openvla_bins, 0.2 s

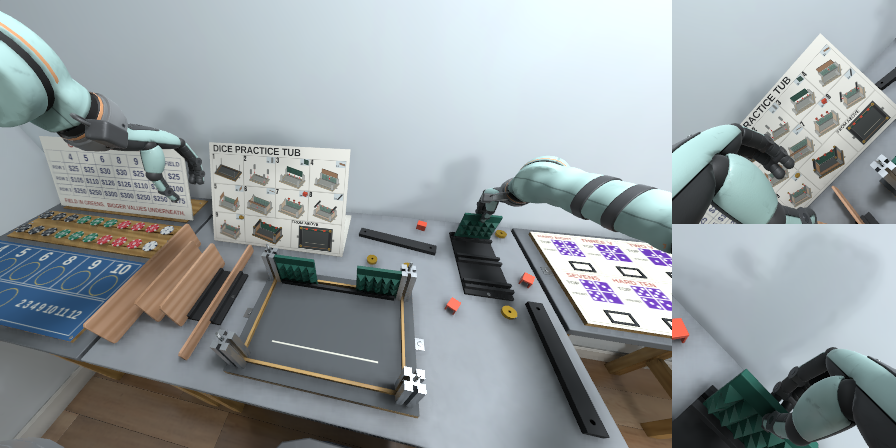R 407 -21 623, 3 74 67, 19 -66 72, 4, tips 13 31 105, 20 47 105, 5 47 105. L -250 -62 371, 3 74 67, -20 66 -72, 39, tips 13 -13 104, 20 -65 105, 5 -65 105. Base. Camera 516, -3 -74 -67

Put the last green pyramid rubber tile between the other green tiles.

128 128 128 128 128 128 0 128 128 128 128 128 128 128 128 128 128 128 128 128 128 128 125 128 128 128 128 128 128 128 128 128 128 128 128
